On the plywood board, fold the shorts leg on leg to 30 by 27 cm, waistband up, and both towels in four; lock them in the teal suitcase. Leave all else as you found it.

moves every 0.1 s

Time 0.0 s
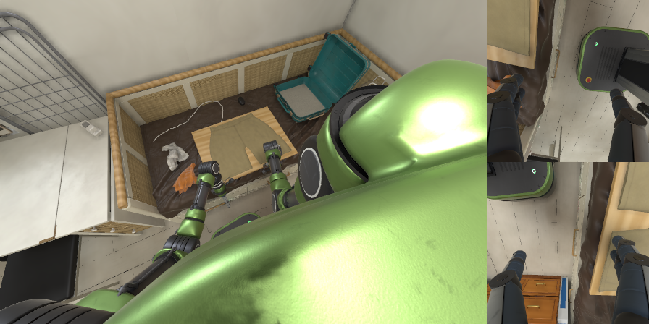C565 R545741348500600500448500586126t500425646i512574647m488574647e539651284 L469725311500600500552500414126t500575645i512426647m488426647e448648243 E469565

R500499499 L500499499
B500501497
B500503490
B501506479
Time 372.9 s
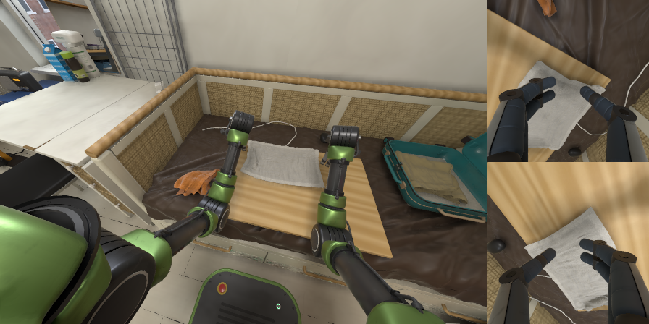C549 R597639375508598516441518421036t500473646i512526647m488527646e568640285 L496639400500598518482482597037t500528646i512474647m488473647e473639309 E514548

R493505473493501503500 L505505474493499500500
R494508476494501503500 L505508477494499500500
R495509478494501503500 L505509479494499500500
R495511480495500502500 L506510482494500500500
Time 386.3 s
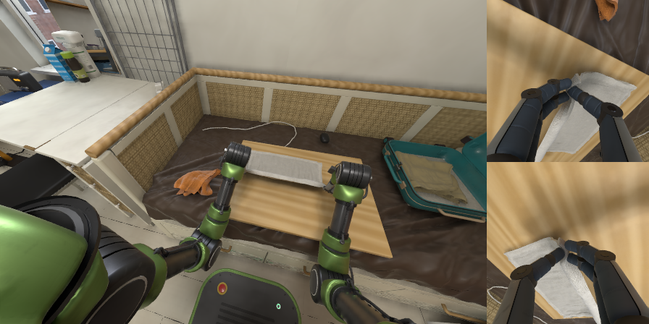C549 R593652346502599515445514418000t500487645i512504646m488504647e565655260 L497652370506599515492486599000t500509644i512497646m488497646e466654285 E514548

R505491521 L505491522503500501500
R506492523503501499500 L505492523503500500500
R506493524502501498500 L505493524503500500500
R506494525502500498500 L505494525503500500500
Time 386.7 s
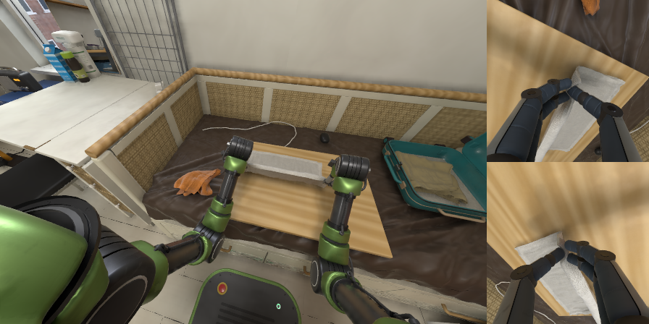C549 R595650354503598518445517418000t500487645i512504646m488504647e566653265 L499649377505598517492483598000t500509644i512497646m488497646e468652290 E514548

R506494524502500498500 L506495524503500500500
R505495524502500499500 L506495524
R505495522502500499500 L505496522502500500500
R503497515 L503497516
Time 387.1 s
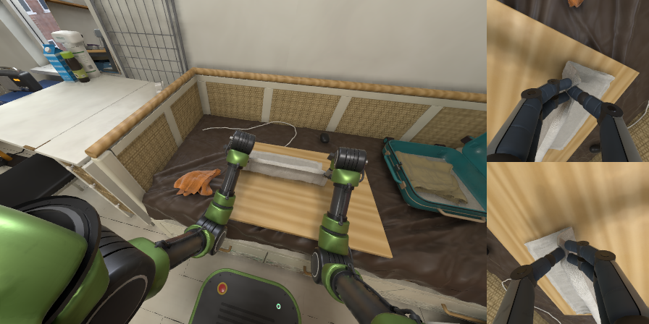C549 R596648362505598519445519419000t500487645i512504646m488504647e567650271 L501648385505598520492481598000t500509644i512497646m488497646e470649295 E514548

R502498508 L502498508
hold
hold
hold
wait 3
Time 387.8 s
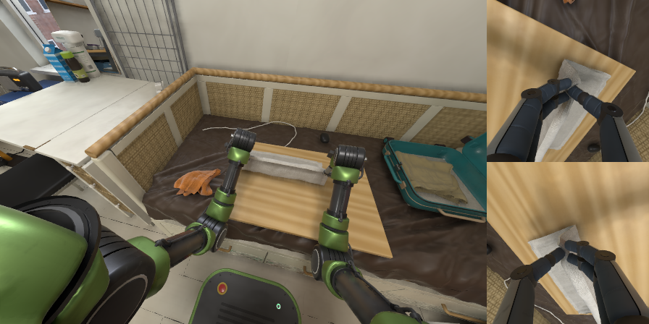C549 R597648364505598520445520419000t500487645i512504646m488504647e568649272 L501647387505598520493480598000t500509644i512497646m488497646e470648296 E514548

R501500506501500499500 L501501506501501500500
R503502513502500499500 L502502513502501500500
R504503520 L504504520
R505504524502500499500 L504505523503500500500
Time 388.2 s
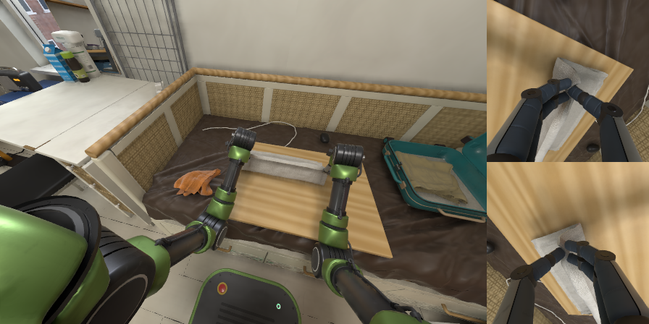C549 R598649368506598521446521419000t500487645i512504646m488504647e568648273 L502649391505598522493479598000t500509644i512497646m488497646e471647298 E514548

R506505525503500499500 L505506525503500499500
R506506527503500498500 L505506526503500499500
R507506527503500498500 L505507527503500499500
R506507528503500498500 L506507528504501500500
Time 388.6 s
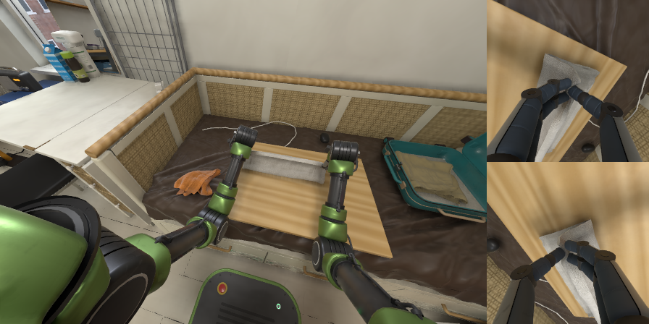C549 R599651376507597523446524419000t500487645i512504646m488504647e569646277 L504650399505597524493476597000t500509644i512497646m488497646e471645301 E514548

R507508528504500498500 L506509529504501500500
R506509529504500498500 L506510529504501500500
R507510529 L506510529
R507511530503500498500 L506511530503500500500
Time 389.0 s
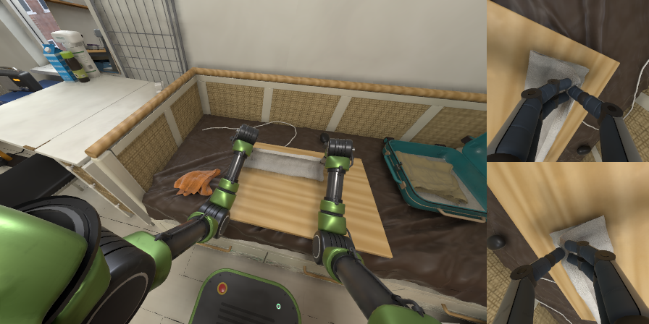C549 R602653385509596527447527420000t500487645i512504646m488504647e569643281 L506654408506596527494473596000t500509644i512497646m488497646e472642305 E514548

R507513531 L507512531503500500500
R507514531503499498500 L507514531504501500500
R507514530 L507514530
R506514527503499499500 L506515527503501500500
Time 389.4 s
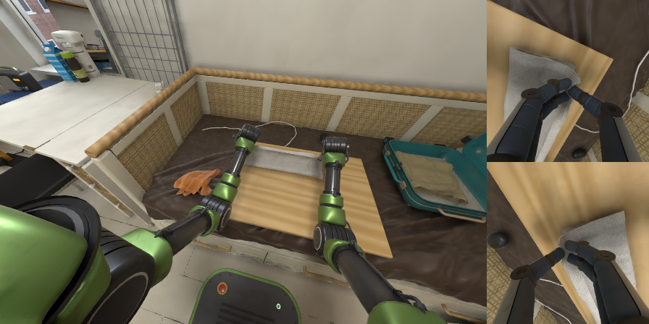C549 R604659397510595529448530420000t500487645i512504646m488504647e570639286 L509659420506595530495470595000t500509644i512497646m488497646e474638309 E514548

R505513521503500499500 L504513521503500500500
R503513514503500499500 L502513514503500500500
R502512507 L501512508
R501511503 L500511503
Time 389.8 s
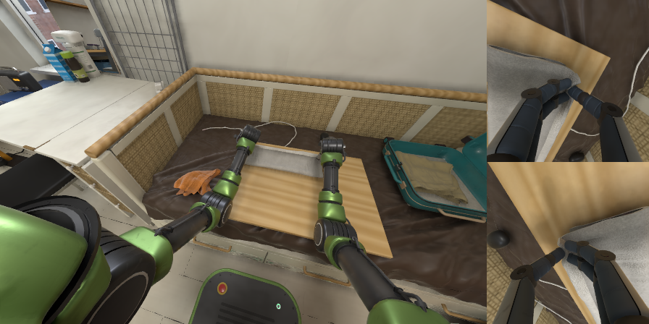C549 R605663402511594531448532421000t500487645i512504646m488504647e571637288 L510663424505594533496468595000t500509644i512497646m488497646e474636312 E514548

R500510500501500499500 L500510500
R500509499 L499510499
R500509498 L499509498
R500508498 L499508498
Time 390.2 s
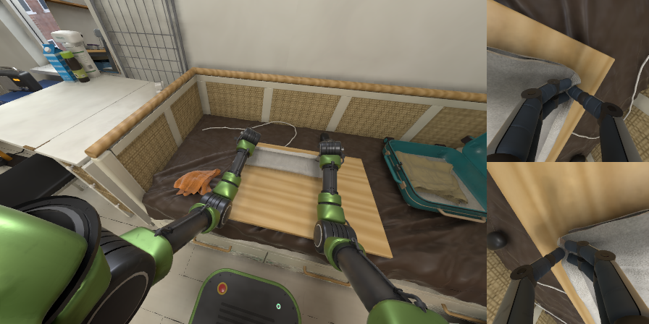C549 R605666402512594532448533421000t500487645i512504646m488504647e571638288 L510667424506594533495467594000t500509644i512497646m488497646e474636311 E514548

R500508498 L499507498
R499506497 L499506498
R499505497 L499505498
R499504497 L499504498
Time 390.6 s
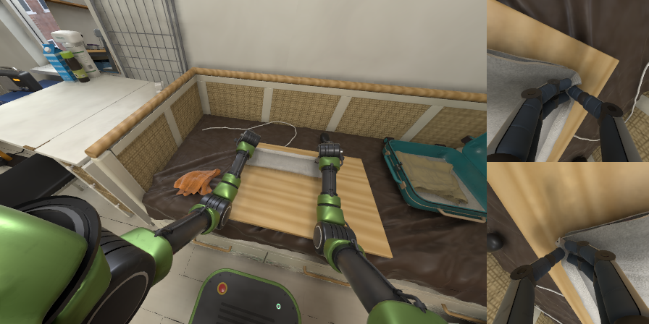C549 R605669401512594532448533421000t500487645i512504646m488504647e570638287 L509669424506594533495467594000t500509644i512497646m488497646e474637311 E514548

L499503498
hold
hold
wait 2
R500496497499500500500 L499495497
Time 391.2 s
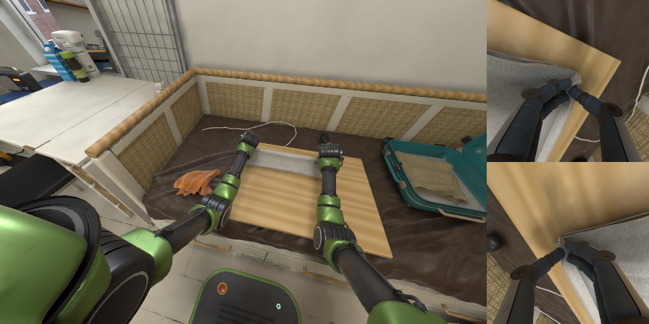C549 R605669401512594532448533421000t500487645i512504646m488504647e570639286 L509670424506594533495467594000t500509644i512497646m488497646e474638310 E514548

R499492495499500501500 L498492495499500499500
R499489492498499501500 L498489493498500499500
R498488490498499502500 L497488492497500500500
R498489489497499502500 L497488490497500500500
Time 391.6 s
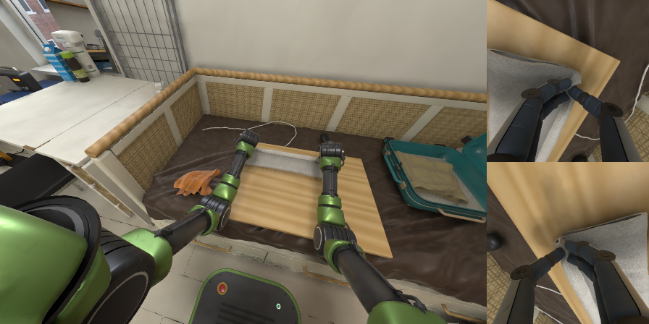C549 R605667399510595530449531420000t500487645i512504646m488504647e570639286 L509667422506595531495469595000t500509644i512497646m488497646e474638310 E514548

R498489488497500502500 L496488489497500500500
R498491488497500502500 L496491488497500500500
R498493487497500501500 L496493488496500500500
R497497486497500501500 L497496488496500500500
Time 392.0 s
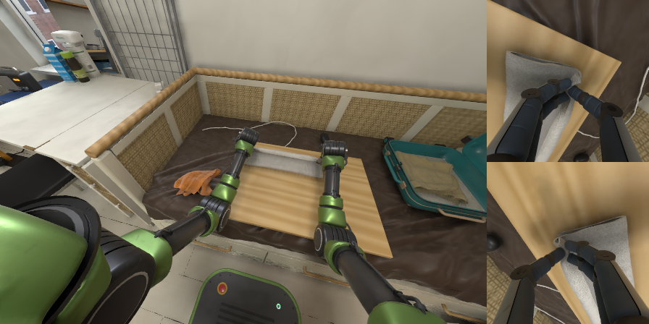C549 R604664395508596527448527419000t500487645i512504646m488504647e571640285 L508664418506596528495472596000t500509644i512497646m488497646e473639309 E514548

R497500486497500502500 L496499488496500500500
R497503486497500502500 L496502488
R497505487497500502500 L496505488497501500500
R497507488 L497508488
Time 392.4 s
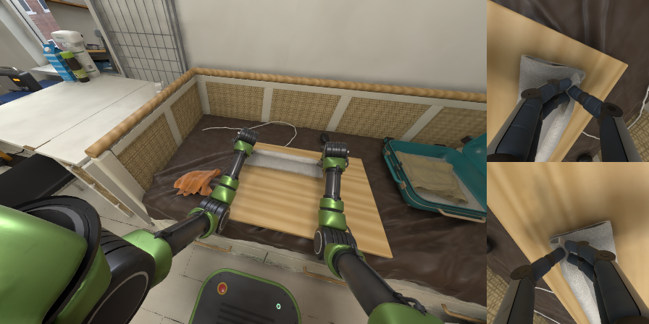C549 R603665391507597524448524418000t500487645i512504646m488504647e570641283 L507664415506597525495476597000t500509644i512497646m488497646e472640308 E514548

R497508488498499501500 L497508489498500500500
R498509489498499501500 L497509490498500500500
R498508491 L498509492
R499506494 L498507494
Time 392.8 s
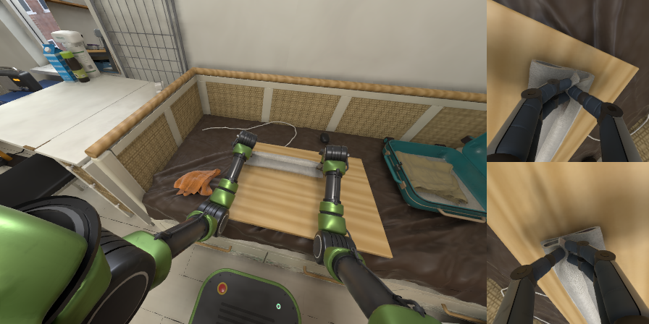C549 R602668388505597522448521417000t500488645i512504646m488504647e570643281 L506668412506597522496478598000t500509644i512497646m488497646e471642306 E514548

L499503497499500500500
hold
hold
hold
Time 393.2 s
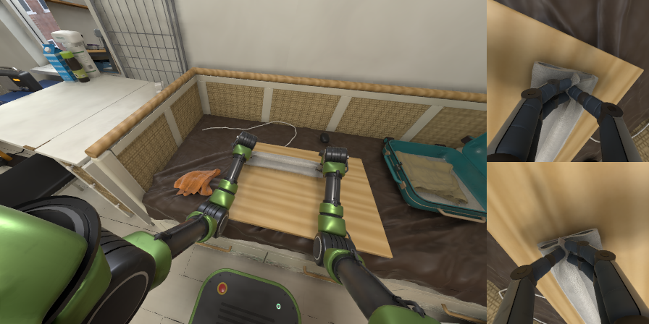C549 R602669387505597522448521417000t500488645i512504646m488504647e570644280 L506669411506598521496479598000t500509644i512497646m488497646e471642305 E514548

R499495497499501500500 L498495497
R498491495 L498491495
R498486493 L497487493500499500500
R497484492499501500500 L497484491499499500500
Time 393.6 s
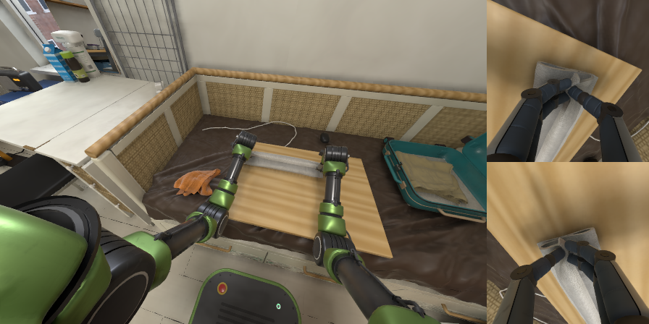C549 R602667386505598521448521417000t500488645i512504646m488504647e570644280 L506667410506598521496479598000t500509644i512497646m488497646e471643305 E514548

R497482490 L497482490
R497480489499501501500 L497481488499499500500
R497479487499501501500 L496481487499499500500
R497479486 L496480486
